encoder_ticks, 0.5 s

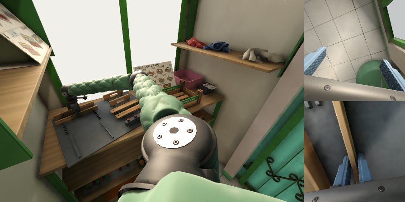R joints 73 61 -85 76 84 -78 -45, 843 -606 30, 0 0 -100, -87 50 0, 15. L joints -17 77 -2 137 58 -91 61, 457 466 51, 6 16 -98, 25 -96 -15, 110. Torso joints 703. Base. Head -72 34. Camera 87 -84 660, 26 -79 -56, -95 -31 1
2875,2739,1084,2908,3002,1161,1538,15,1858,2924,2021,3611,2708,1016,2739,110,703,0,0,2048,1232,2437

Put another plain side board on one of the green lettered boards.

2885,2746,1092,2917,3006,1143,1539,0,1857,2924,2022,3612,2708,1016,2739,110,703,0,0,2048,1232,2437
